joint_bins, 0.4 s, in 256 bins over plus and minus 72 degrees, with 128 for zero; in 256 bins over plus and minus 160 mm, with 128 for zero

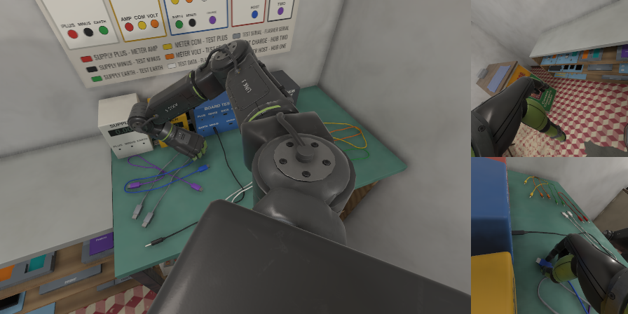R joints 85 58 -116 81 -92 100 22, 367 -486 15, 3 -31 -95, -99 -13 1, 4, tips 17 33 125, 16 59 125, 7 44 66, -10 42 60, -22 41 54. L joints 111 96 -87 142 81 -81 46, 333 326 258, 0 0 -100, -100 0 0, 96, tips 15 12 123, 21 -106 124, 4 -106 125, -13 -107 122, -28 -104 102. Torso joints 461. Base. Head -67 50. Camera 52 -71 576, 25 -60 -76, -92 -39 0

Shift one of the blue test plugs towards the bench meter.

128 128 128 128 128 128 128 14 128 121 129 127 135 130 128 128 128 128 128 128 128 128 128 128 128 128 128 128 128 128 255 128 128 128 128 128 128 128 128 128 128 128 128 128 128 128 128 128 128 128 128 128
